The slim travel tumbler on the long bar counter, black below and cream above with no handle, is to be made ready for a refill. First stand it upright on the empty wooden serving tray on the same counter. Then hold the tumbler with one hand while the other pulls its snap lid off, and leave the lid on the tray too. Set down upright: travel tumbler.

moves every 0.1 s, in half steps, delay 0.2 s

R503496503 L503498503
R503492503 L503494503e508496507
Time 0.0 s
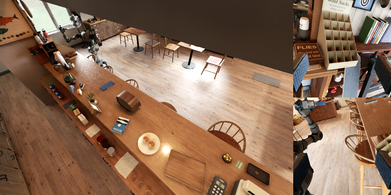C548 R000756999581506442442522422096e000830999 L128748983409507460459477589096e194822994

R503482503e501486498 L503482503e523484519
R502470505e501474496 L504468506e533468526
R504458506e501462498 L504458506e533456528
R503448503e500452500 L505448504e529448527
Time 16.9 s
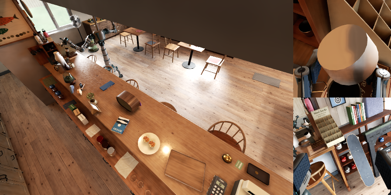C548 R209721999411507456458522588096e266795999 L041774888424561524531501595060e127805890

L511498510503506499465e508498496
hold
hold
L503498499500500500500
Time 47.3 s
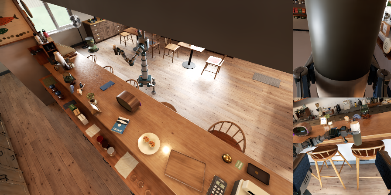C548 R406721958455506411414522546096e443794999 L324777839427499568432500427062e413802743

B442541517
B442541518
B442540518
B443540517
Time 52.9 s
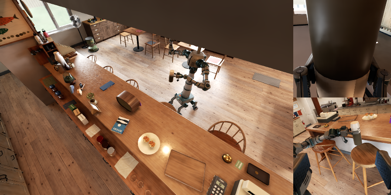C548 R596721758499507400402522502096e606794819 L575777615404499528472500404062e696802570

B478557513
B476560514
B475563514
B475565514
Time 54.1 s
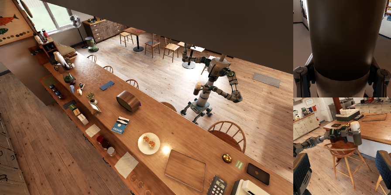C548 R653721691511507401403522491096e657795751 L650777547401499517483500401062e776803516

B480549511
B482545510
B485539509
B488533508
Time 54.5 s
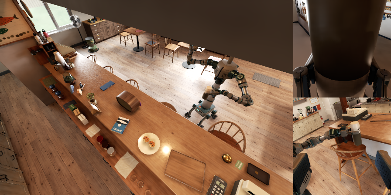C548 R674721670515507401403522487096e673795732 L677777525401499513487501401062e801803502

B490527506
B492521505
B495514503
B497507502
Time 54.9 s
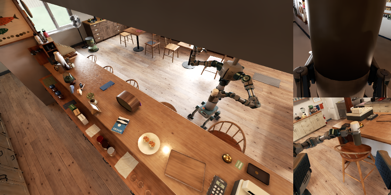C548 R685721659517507402404522485096e684795720 L691777514401499510490501401062e817803493

B499504501
B499507501
B499514502
B498522504
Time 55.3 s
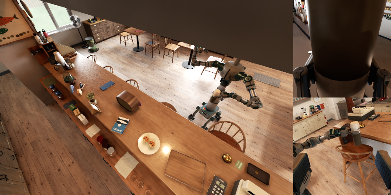C548 R687721657518506402404522484096e687795716 L694777513400499510490500400062e822803491

B496530505
B495537507
B495543508
B494548509
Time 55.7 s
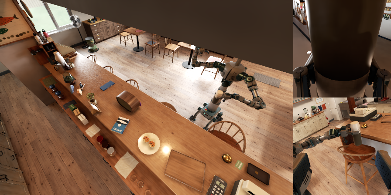C548 R692722650519506402404522482096e692794709 L702777505400500508492500400062e831802484

B493552510
B493556510
B493560511
B492564512
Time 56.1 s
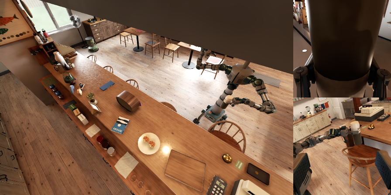C548 R706721631522507403404522480096e704794691 L719777487400499506494500400062e850802470

B491568513
B491570513
B491571513
B491571513
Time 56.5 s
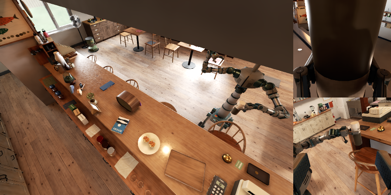C548 R727721605526506404405522476096e721794667 L746777462400499502498500400062e873802452

B491571513
B491569513
B491567513
B492564512
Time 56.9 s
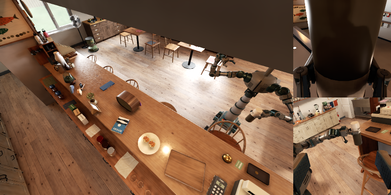C548 R750721579529506405406522473096e741794642 L774777437400499498502500400062e901802432

B492561512
B493557511
B494552510
B494547509
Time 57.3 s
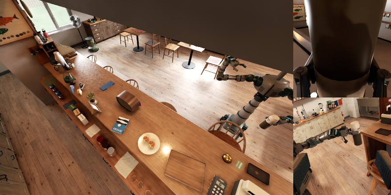C548 R771721557533507406408522469096e759795619 L800777416400499494506500400062e927803416

B494542508
B496535506
B497528505
B497521504
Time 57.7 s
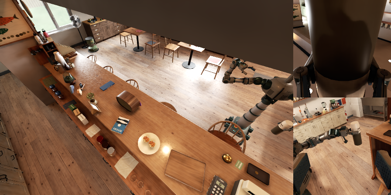C548 R787721542535507407408522467096e774795602 L820777401400499492508501400062e947803404

B498514503
B500506501
hold
hold
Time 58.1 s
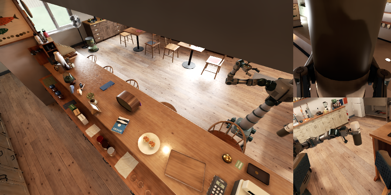C548 R793721536536507407409522466096e781795595 L828777395400499491509501400062e956803399

hold
hold
hold
hold
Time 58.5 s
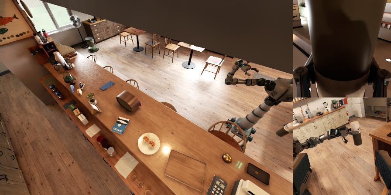C548 R791721537536506407409522466096e781795595 L826777396400499491509500400062e956803399

hold
hold
hold
hold
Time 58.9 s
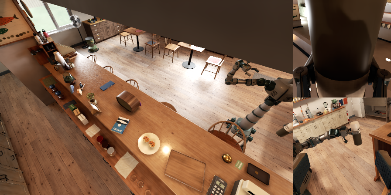C548 R792721536536506407409522466096e781795595 L827777396400499491509500400062e957803399

B500502499
B500507498
B500514497
B500521495
B500528493
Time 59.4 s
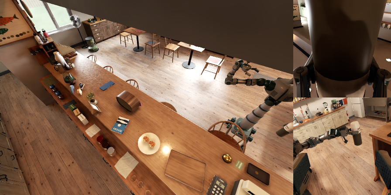C548 R792721537536506407409522466096e782795594 L827777396400500491509500400062e958803398

B500535492
B500540490
B501545489
B501550488
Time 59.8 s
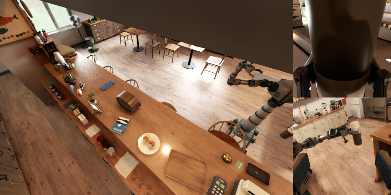C548 R801721531534506406408522468096e792794589 L833777389400500493507500400062e965802389

B500555486
B500558485
B501562485
B501566484
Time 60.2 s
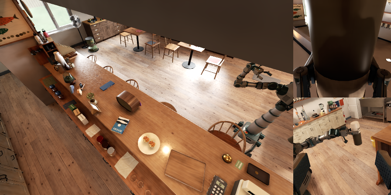C548 R818721518531506405407522471096e810794577 L844777376400499496504500400062e976802371

B501569483
B501570483
B501571482
B501572482
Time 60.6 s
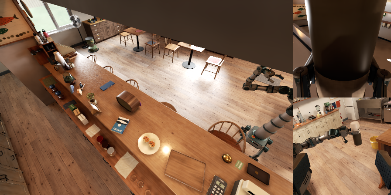C548 R838721503526506404406522476096e834794561 L857777359400499501499500400062e988802347

B501572482
B501571482
B501570483
B501568483
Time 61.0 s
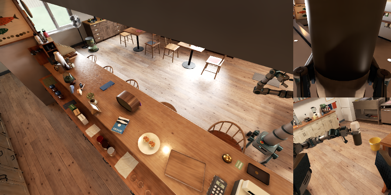C548 R860721483521506402404522481096e858795543 L871777339400499507493500400062e999803321

B501566484
B501563485
B501559485
B501554486
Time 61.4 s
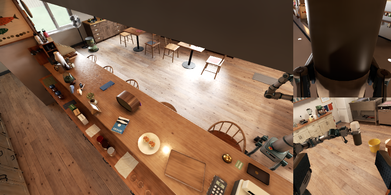C548 R879721464516506401403522486096e881795523 L883777320401499512488500401062e999803295

B501549488
B500544489
B500539491
B500533492
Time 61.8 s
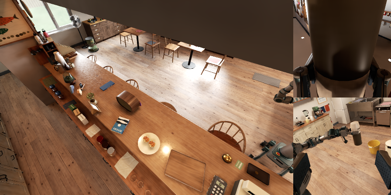C548 R893721449512507401403522490096e898795507 L891777305401499516484501401062e999803273

B500527493
B500520495
B500513497
B500506498
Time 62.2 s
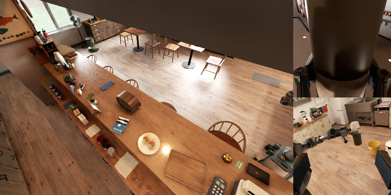C548 R904721437509507401403522493096e909795497 L898777293402499519481501402062e999803260

B500504499
B500506498
B499513495
B499520492
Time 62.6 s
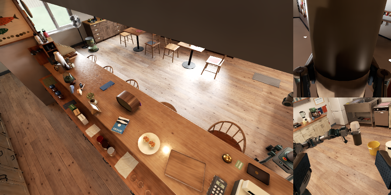C548 R906721435508506401403522493096e911795494 L899777290402499520480500402062e999803256

B498527490
B498533488
B498538485
B497543482
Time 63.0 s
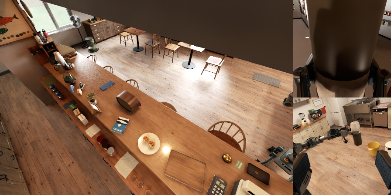C548 R910722433506506400403522495096e918794490 L900777288402500522478500402062e999803249

B497547481
B497552479
B497556477
B496560476
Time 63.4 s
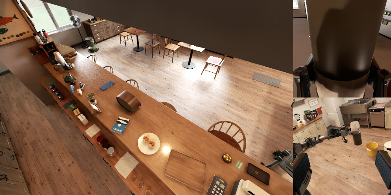C548 R923721420501506400402522500096e934794478 L906777276404499527473500404062e999802232

B496564475
B497568473
B497570472
B496571472
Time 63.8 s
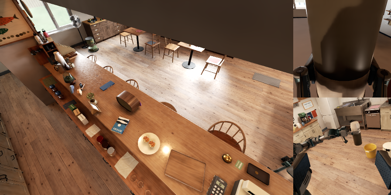C548 R940721404494506400403522508096e955794461 L912777262406499534466500406062e999802209

B496572472
B496572471
B496572471
B497571472
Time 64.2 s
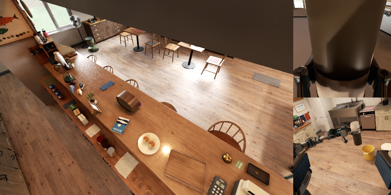C548 R958721382485506401404522516096e977794438 L918777243409499542458500409062e999802180

B497570472
B496568473
B496566474
B497563475
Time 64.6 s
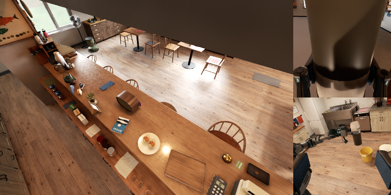C548 R974721360476506403406522524096e998795414 L922777225413499549451500413062e999803152

B497559476
B497555478
B497550480
B497545482
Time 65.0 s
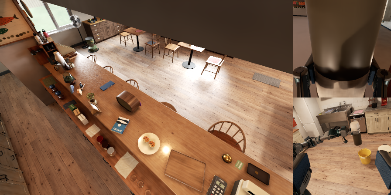C548 R987721338469506405408522532096e999795390 L925777208417499556444500417062e999803127

B497540484
B498535486
B498529489
B498523491
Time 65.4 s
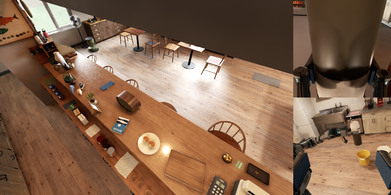C548 R994721323464507407409522536096e999795373 L925777196420499560440501420062e999803109

B499516494
B500509496
B500504498
B499504498
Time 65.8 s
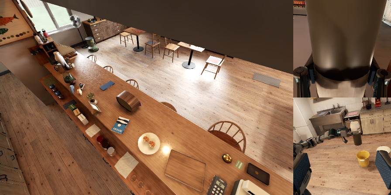C548 R999721313461507408411522539096e999795363 L926777188422499563437501422062e999803100

B498508497
B497515494
B496522491
B494528488
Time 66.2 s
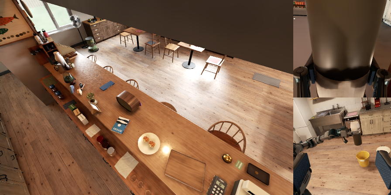C548 R999721313461506408411522540096e999795361 L925777189423500563437500423062e999803098

B493533485
B493538483
B492543481
B491547479
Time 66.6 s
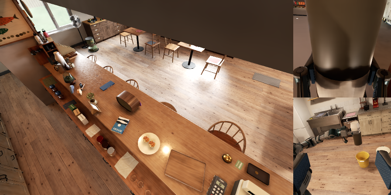C548 R999721303457506410412522543096e999794351 L927777182425500566434500425062e999802087

B490551477
B489555475
B489559474
B488563473
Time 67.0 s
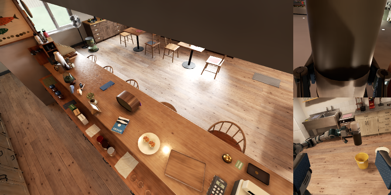C548 R999721286452506413415522549096e999794331 L929777170429499571429500429062e999802070

B488566471
B488568470
B487570469
B487571469
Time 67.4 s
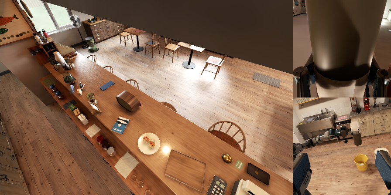C548 R999721263444506417420522555096e999794305 L931777154435499576424500435062e999802048

B487571468
B487571468
B487572469
B487571469
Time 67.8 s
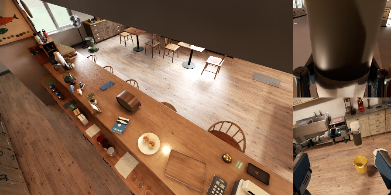C548 R999721235437506423425522563096e999794273 L931777136443499582418500443062e997802023

B487569469
B488568470
B488566471
B488562472
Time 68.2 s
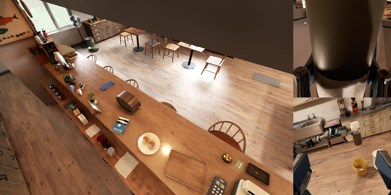C548 R999721207430506429432522570096e999795240 L929777118451499587413500451062e984803000

B489559474
B490556476
B490551477
B491547479
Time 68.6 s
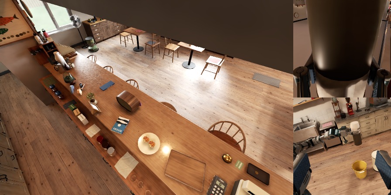C548 R999721180424506436438522575096e999795210 L926777102459499591409500459062e970803000

B492542482
B493537484
B494532486
B495526488
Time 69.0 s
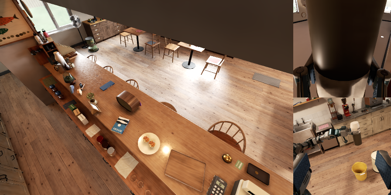C548 R999721160420507441443522579096e999795187 L922777090465499594406501465062e959803000

B496520491
B497514494
B498509496
hold
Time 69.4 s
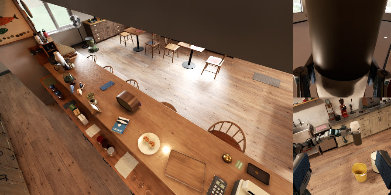C548 R999721149418507444446522581096e999795174 L920777084468499595405501468062e952803000

B499504498
B497509496
B494516493
B492522490
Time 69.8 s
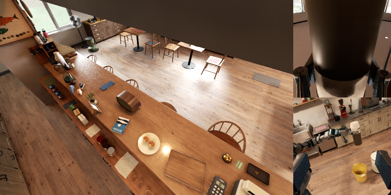C548 R999721147417507444447522582096e999795171 L920777083469499595405500469062e951803000

B490528487
B488533484
B486538482
B484542480
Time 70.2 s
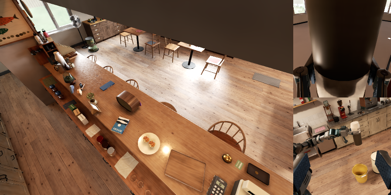C548 R999721140416506447449522583096e999794160 L920777079472500596404500472062e947802000

B483546478
B482551476
B480555474
B479559472
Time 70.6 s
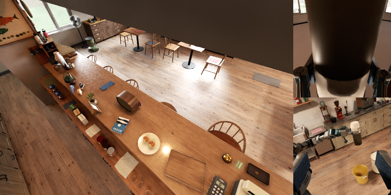C548 R999721119413506452454522586096e999794138 L918777067478499597403500478062e938802000

B478562471
B477564470
B477566469
B477568468
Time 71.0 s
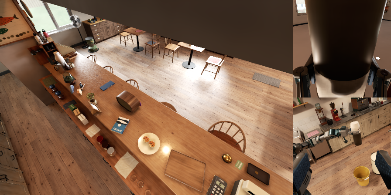C548 R999721097409506458461522589096e999794106 L916777054485499599401500485062e924802000

B476568468
B476568468
B476568468
B476568468
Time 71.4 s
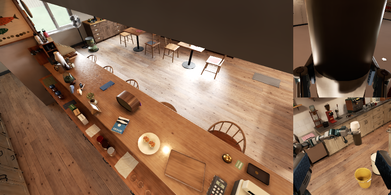C548 R999721066406506467469522593096e999794070 L911777037494499600400500494062e906802000

B476567469
B477565470
B478562471
B480559472
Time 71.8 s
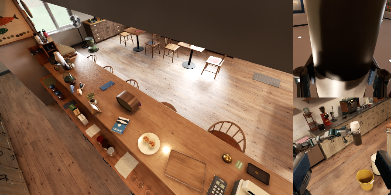C548 R999721035403506477479522595096e999795034 L905777020504499600400500504062e887803000

B481556473
B481552475
B482548478
B484544480
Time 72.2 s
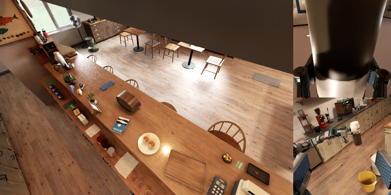C548 R999721005401506486488522597096e999795002 L896777004514499599401500514062e869803000

B486539482
B488533484
B490528486
B492523489
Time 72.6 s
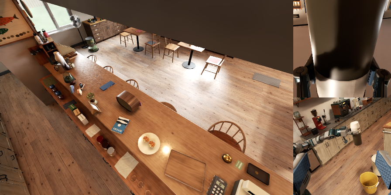C548 R999721000400507493494522597096e999795000 L890777000520499598402500520062e855803000

B494517492
B496510495
B498505498
hold
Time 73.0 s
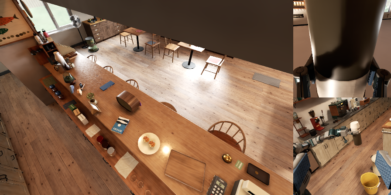C548 R999721000400507496498522598096e999795000 L886777000524499597403501524062e847803000

hold
hold
hold
hold
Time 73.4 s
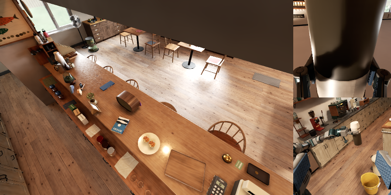C548 R999721000400506497498522597096e999795000 L886777000524499597403500524062e846803000

hold
hold
hold
hold
